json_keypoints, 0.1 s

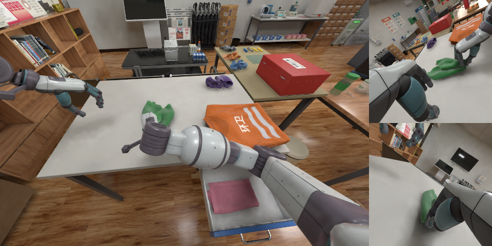R 616 119 861, 30 7 -95, 93 20 31, 0, tips 20 48 155, 25 65 155, 6 62 155. L 661 357 993, 5 -7 -100, -63 77 -9, 53, tips 22 -21 153, 30 -94 155, 6 -94 154. Base. Head -6 49. Camera 225 -8 1349, 66 -6 -75, -10 -100 0
{"right": {"points": [579.8, 110.3, 975.4, 606.6, 116.7, 858.2, 625.2, 120.7, 864.4], "thumb": [19.8, 47.8, 154.6], "index": [25.2, 65.2, 155.3], "middle": [5.7, 61.7, 154.5]}, "left": {"points": [654.4, 365.2, 1112.1, 637.9, 384.8, 989.4, 683.9, 329.0, 995.8], "thumb": [21.6, -21.4, 153.1], "index": [29.9, -94.3, 154.6], "middle": [5.9, -94.4, 154.2]}, "base": [0.0, 0.0, 0.000], "head": [-0.098, 0.851]}

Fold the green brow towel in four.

{"right": {"points": [579.8, 110.4, 975.5, 606.5, 116.7, 858.3, 625.2, 120.7, 864.5], "thumb": [24.3, 81.2, 141.2], "index": [29.0, 43.6, 146.4], "middle": [6.6, 52.4, 149.9]}, "left": {"points": [654.4, 365.1, 1112.2, 637.9, 384.7, 989.5, 683.9, 329.0, 995.8], "thumb": [21.8, -21.1, 153.3], "index": [29.5, -95.0, 154.1]}, "base": [-0.1, 0.0, 0.000], "head": [-0.099, 0.852]}
